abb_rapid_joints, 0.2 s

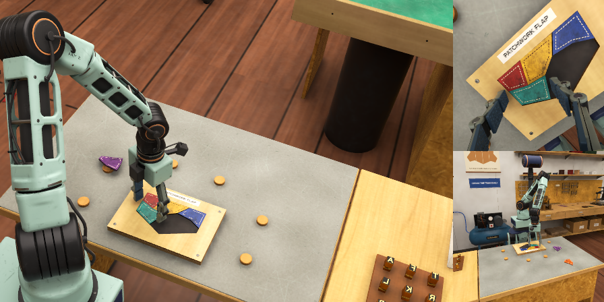R joints -39 38 -50 129 51 37 -23, 396 -25 38, -1 -1 -100, -44 -90 1, 79. Torso joints 414. Base. Camera -469 -412 1209, 68 17 -71, 34 -94 10
MoveAbsJ [-39.0,38.4,-49.6,128.6,51.4,36.6,-23.1], vmax, fine, tool0;
g_MoveTo 78.8;
Set_torso [413.5];
Set_base [0.0,0.0,0.0];

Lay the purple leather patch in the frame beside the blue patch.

MoveAbsJ [-40.0,38.0,-50.7,128.7,51.0,37.2,-22.7], vmax, fine, tool0;
Set_base [-0.2,-0.1,0.0];
